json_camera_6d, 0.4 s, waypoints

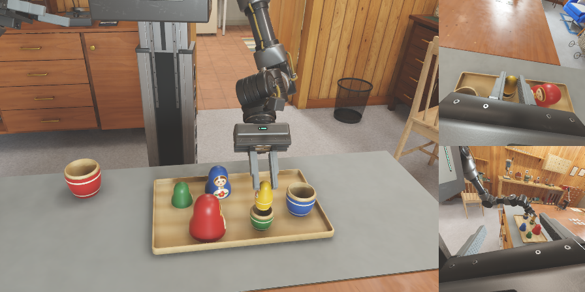R -383 -299 801, 98 20 3, -1 15 -99, 110. L 90 73 682, 4 93 -36, -100 2 -6, 25. Camera 1292, 2 -84 -54
{"right": {"position": [-0.383, -0.299, 0.801], "rotation": [0.204, -0.967, -0.152, -0.007, 0.154, -0.988], "gripper": 0.110}, "left": {"position": [0.090, 0.073, 0.682], "rotation": [0.046, -0.365, -0.930, -0.998, 0.018, -0.057], "gripper": 0.025}}

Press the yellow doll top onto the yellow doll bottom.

{"right": {"position": [-0.383, -0.299, 0.801], "rotation": [0.204, -0.967, -0.152, -0.006, 0.154, -0.988], "gripper": 0.110}, "left": {"position": [0.090, 0.088, 0.692], "rotation": [0.046, -0.365, -0.930, -0.998, 0.018, -0.056], "gripper": 0.015}}
